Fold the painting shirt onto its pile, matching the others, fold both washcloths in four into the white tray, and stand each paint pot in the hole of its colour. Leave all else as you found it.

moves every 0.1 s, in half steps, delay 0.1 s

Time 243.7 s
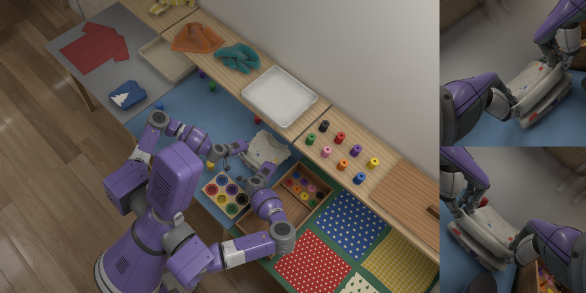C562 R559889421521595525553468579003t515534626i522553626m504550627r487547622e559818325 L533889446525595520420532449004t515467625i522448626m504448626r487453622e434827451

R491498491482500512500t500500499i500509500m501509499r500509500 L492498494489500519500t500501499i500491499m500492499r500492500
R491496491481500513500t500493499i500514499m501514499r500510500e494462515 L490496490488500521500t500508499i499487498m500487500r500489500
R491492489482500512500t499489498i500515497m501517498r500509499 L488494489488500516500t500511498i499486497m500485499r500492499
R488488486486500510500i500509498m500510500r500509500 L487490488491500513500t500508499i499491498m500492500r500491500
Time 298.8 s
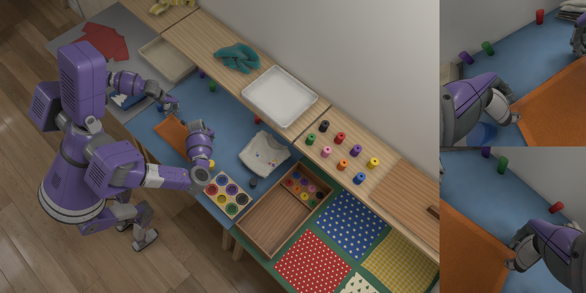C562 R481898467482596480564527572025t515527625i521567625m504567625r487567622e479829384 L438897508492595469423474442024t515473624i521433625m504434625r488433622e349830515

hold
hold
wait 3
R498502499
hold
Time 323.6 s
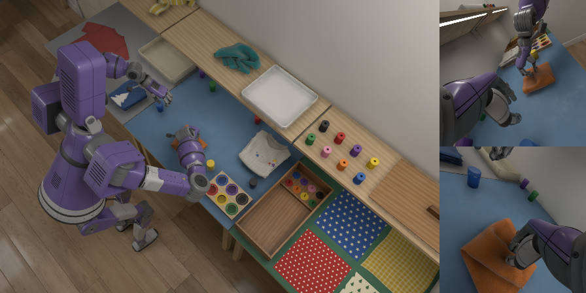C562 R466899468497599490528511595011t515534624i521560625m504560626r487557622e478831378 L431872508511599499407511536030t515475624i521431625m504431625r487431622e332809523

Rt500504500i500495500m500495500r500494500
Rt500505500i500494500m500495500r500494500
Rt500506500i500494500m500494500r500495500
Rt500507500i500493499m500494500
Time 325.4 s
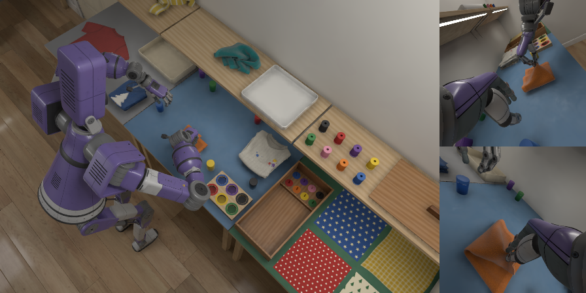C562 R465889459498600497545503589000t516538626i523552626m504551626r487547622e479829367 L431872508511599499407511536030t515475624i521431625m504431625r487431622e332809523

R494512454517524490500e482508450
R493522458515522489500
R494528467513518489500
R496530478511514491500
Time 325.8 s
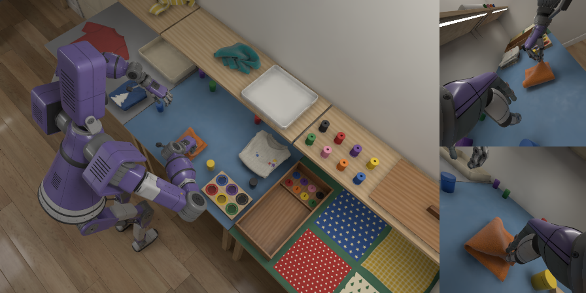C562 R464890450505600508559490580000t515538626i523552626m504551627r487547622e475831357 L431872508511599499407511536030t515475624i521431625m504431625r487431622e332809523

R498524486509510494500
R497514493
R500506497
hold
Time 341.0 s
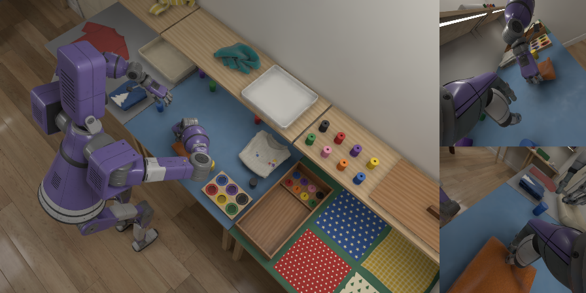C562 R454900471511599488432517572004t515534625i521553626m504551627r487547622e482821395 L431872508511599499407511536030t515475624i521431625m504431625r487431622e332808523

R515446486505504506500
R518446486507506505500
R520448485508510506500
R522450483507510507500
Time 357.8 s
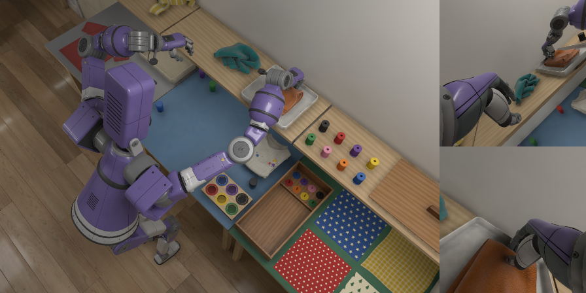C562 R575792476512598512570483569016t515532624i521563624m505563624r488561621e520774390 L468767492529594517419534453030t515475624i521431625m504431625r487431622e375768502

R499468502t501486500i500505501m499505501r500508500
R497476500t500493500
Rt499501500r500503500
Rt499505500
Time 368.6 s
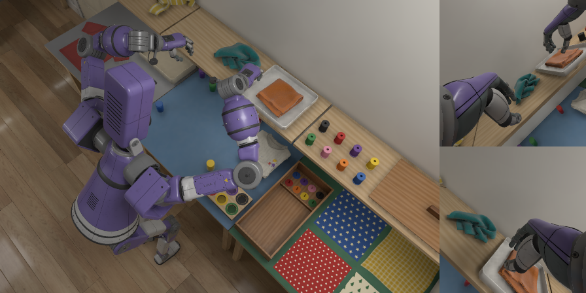C562 R530770463519594529551465578030t515524625i521569625m504570625r488570622e526768365 L468767492529594517419534453030t515475624i521431625m504431625r487431622e374768502

hold
hold
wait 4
L489496505503506500500t500499500i500501500m500501500r500503500
L476490513503512500500t501494499i500503499
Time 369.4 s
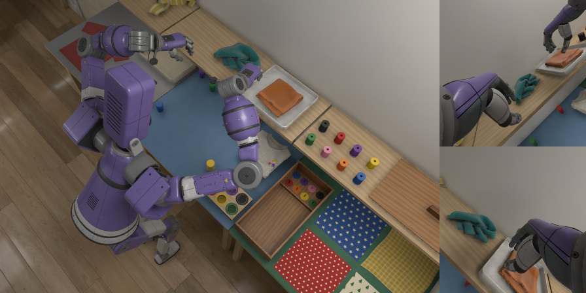C562 R531770463519594528552466579030t515524625i521569625m504570625r488570622e526768365 L468767492529594517419534453030t515475624i521431625m504431625r487431622e374768502

L460484518506518499500t500497500i500502500m500502500
L452478522506522499500t500497500m500501500
L448478524507524500500t500493498i500504499m500503499
L450478526507524500500t500501500i499500500m500501500
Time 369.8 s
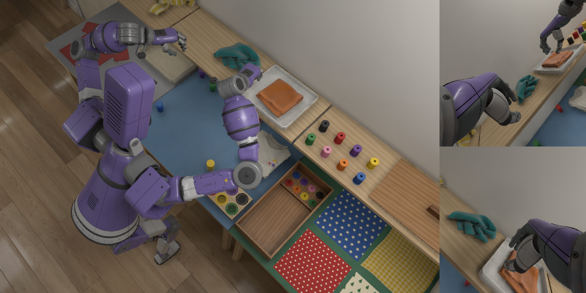C562 R530770463519594528552466579030t515524625i521569625m504570625r488570622e526768365 L460764496532593517413536466024t515472624i521433625m504433625r487434622e367771501

L447478526507524500500t500495499i500503500m500502500
L447478526507524500500t500504501i500499501
L450478526507524500500t500499500i500501500
L450478526507526500500t500503501i500499500
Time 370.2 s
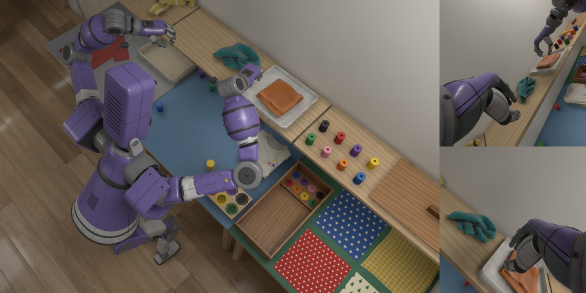C562 R531770463519594528552466579030t515524625i521569625m504570625r488570622e526768365 L449759502535592516409538483020t515469624i521435625m504435625r487434622e357774499

L450480526507526500500
L450480526507524500500
L458482521506520499500t500501500
L470486515504514501500
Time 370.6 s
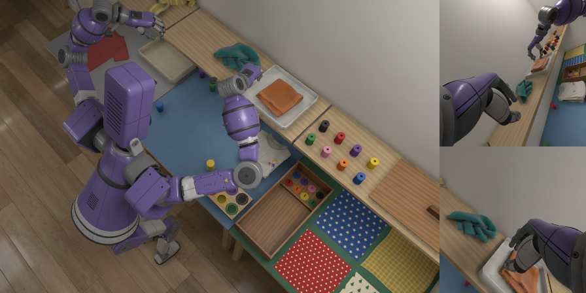C562 R531770463519594528552466579030t515524625i521569625m504570625r488570622e526768365 L439755507538591515408539501022t515471624i521434625m504435625r487434622e352777497

L481494509502508501500
L493498503
L500500500500500500500
hold
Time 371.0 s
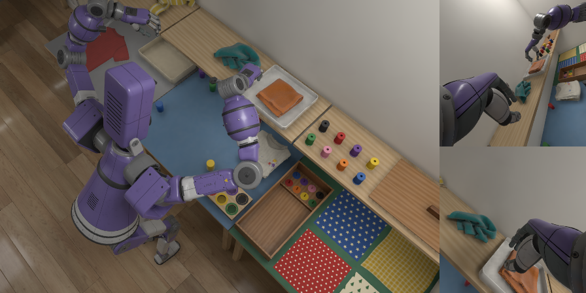C562 R531770463519594528552466579030t515524625i521569625m504570625r488570622e526768365 L436753508539591514408538507022t515472624i521434625m504435625r487434622e351777497

L503502500
L513508502498494499500
L527516504498486496500
L541524507497476493500
L551532507497470493500
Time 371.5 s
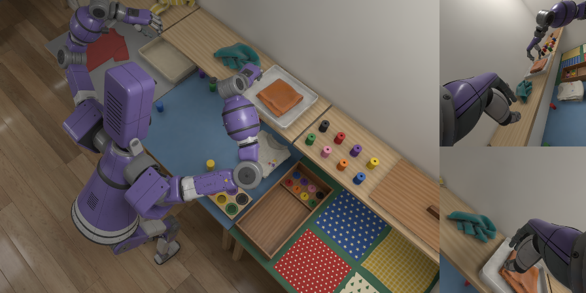C562 R530770463519594528552466579030t515524625i521569625m504570625r488570622e526768365 L439755509539591515408540502022t515472624i521434625m504435625r487434622e351777497

L556534508496468492500
L559536507496468492500
L557534509496470492500
L559534507497470490500
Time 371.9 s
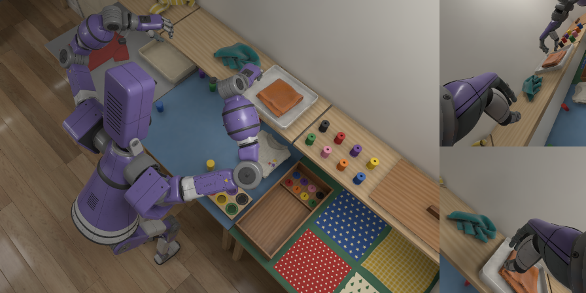C562 R531770463519594528552466579030t515524625i521569625m504570625r488570622e526768365 L450762510540589521412544481022t515472624i521434625m504435625r487434622e353779498

L557534509497468490500e532496510
L559536507496468492500
L557534509496468492500
L557534509496468492500
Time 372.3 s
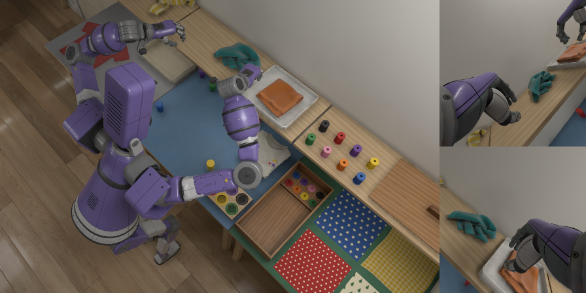C562 R531770463519594528552466579030t515524625i521569625m504570625r488570622e526768365 L462769512540588527421548461022t515472624i521434625m504435625r487434622e360778501

L557534509497468490500
L560536509497468490500
L559534507497468493500
L557534509497466493500
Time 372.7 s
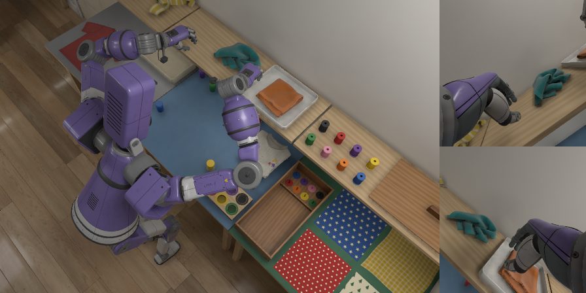C562 R531770463519594528552466579030t515524625i521569625m504570625r488570622e526768365 L473776514538586534435551444022t515472624i521434625m504435625r487434622e373779504

L557534509496468492500
L557534509497470490500e577502499
L549530508497474493500e564500496
L535522506499480494500
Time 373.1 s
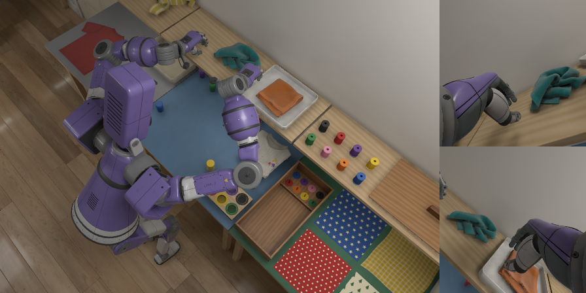C562 R531770463519594528552466579030t515524625i521569625m504570625r488570622e526768365 L485783516534585539452552429022t515472624i521434625m504435625r487434622e389779504

L520510502500488497500
hold
hold
hold
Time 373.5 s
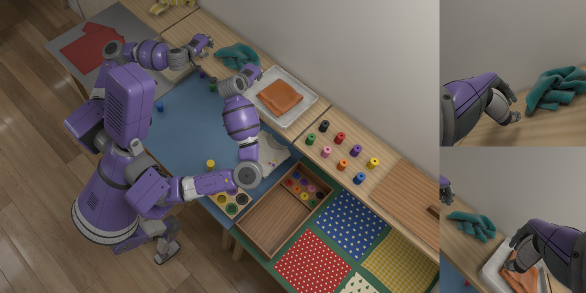C562 R531770463519594528552466579030t515524625i521569625m504570625r488570622e526768365 L490785517532585542460552425022t515472624i521434625m504435625r487434622e396779504

hold
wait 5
L502506501t500498500i500502500m500502500r500503500
L505510503t500497500i500501500m500501500
L505516506t501492498i500504499m500502499
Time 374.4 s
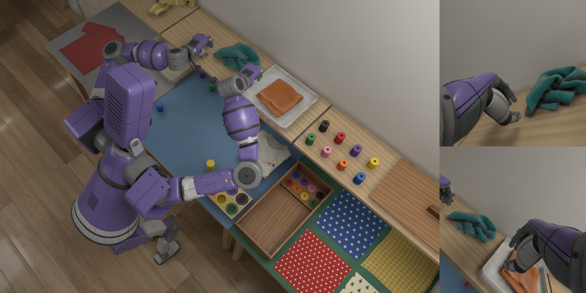C562 R531770463519594528552466579030t515524625i521569625m504570625r488570622e526768365 L490786517532585542460552425022t515471624i521435625m504435625r487434622e396780504

L507518507t500499500i500501500m500501500
L507520507t500495499i500503500m500502500
L507520505t499503501i500500501m500501501
L506520502t500498500i500501500
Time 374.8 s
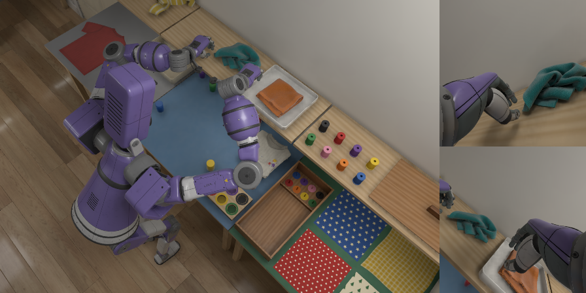C562 R531770463519594528552466579030t515524625i521569625m504570625r488570622e526768365 L491789519532585542460552425015t515467624i521437625m504437625r487437622e396782504

L508520499t500503501i500499500
L510518497
L512516496
L516510499
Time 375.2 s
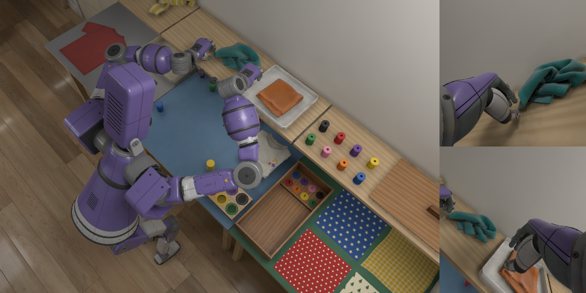C562 R531770463519594528552466579030t515524625i521569625m504570625r488570622e526768365 L493793518532585542460552425016t515468624i521437625m504438626r487437622e398784504

L518506503
L515502506
L511500508
L507500505
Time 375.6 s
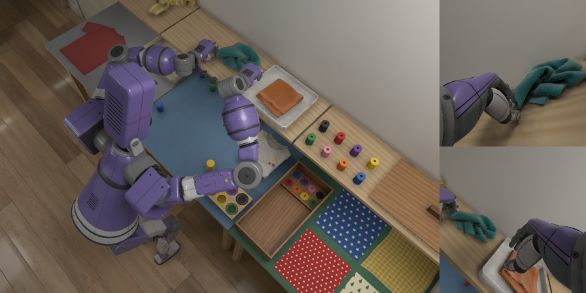C562 R531770463519594528552466579030t515524625i521569625m504570625r488570622e526768365 L496795519532585542460552425017t515469624i521437625m504438626r487437622e400784503

hold
L500500500
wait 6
L503500502
L507500505t500498500i500502500m500502500r500502500
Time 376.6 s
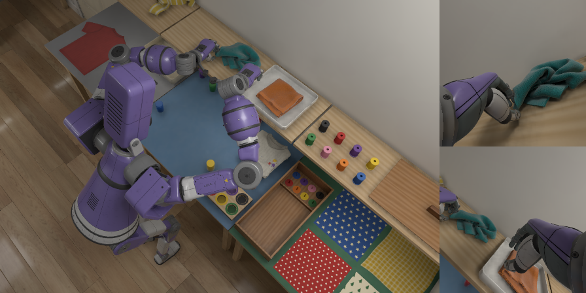C562 R531770463519594528552466579030t515524625i521569625m504570625r488570622e526768365 L497795519532585542460552425017t515469624i521437625m504438626r487437622e401785503

L508502506t500496499m500502499r500506500
L508502503t500498500m500503500r500503500
L504502501t500495500i500505500m500505500r500506500
L501502498r500506500
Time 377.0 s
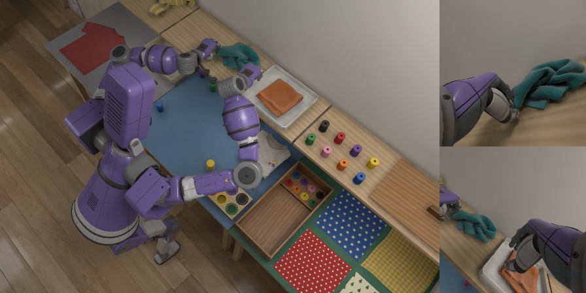C562 R531770463519594528552466579030t515524625i521569625m504570625r488570622e526768365 L498795520532585542460552425012t515466624i521439625m504440625r487441622e402785503

L501504498t500496500i500505500m500505500
Lt500496500i500505500m500505500r500506499
Lt500496500i500505500m500505500r500506499
Lt500495500i500506500m500506500r500506500
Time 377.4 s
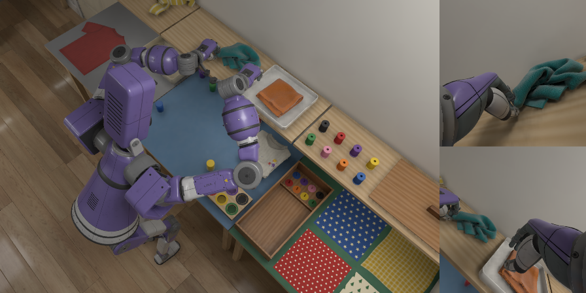C562 R531770463519594528552466579030t515524625i521569625m504570625r488570622e526768365 L499796520532585542460552425002t515462625i521445626m504446626r487448622e402785503

Lt500494500i500506499m500506500
Lt500493499i500508498
Lt500492499
Lt501493498i499506498m500502499
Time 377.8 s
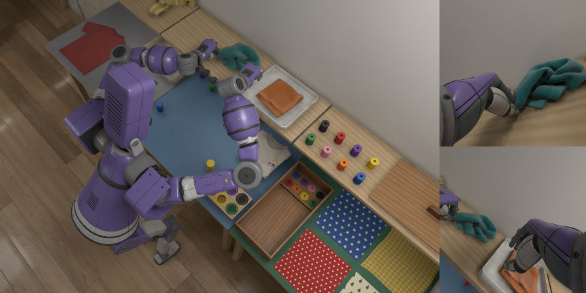C562 R531770463519594528552466579030t515524625i521569625m504570625r488570622e526768365 L499795520532585542460552425000t515460626i522447627m504452626r487453622e402785503

Lt501487496i499510497m500504498
Lt502481493i498513495m501506497
Lt502480492
hold
Lt503482493i499513495
